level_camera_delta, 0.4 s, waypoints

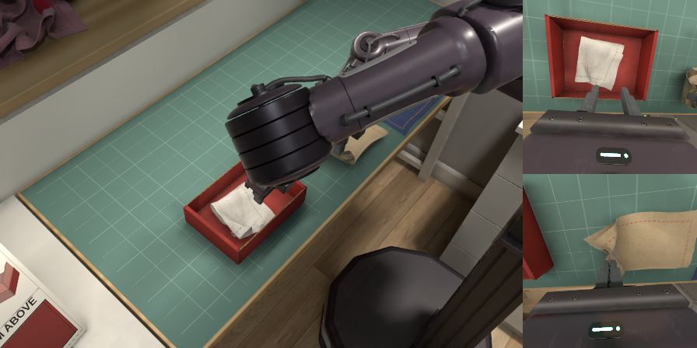R 214 921 794, -4 100 -1, 66 3 75, 2. L 35 862 622, -9 97 20, 67 -9 74, 40. Base. Camera 979, 2 79 61, 100 -3 0

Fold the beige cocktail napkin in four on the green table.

R520490520489500508499 L500500500 B500501500
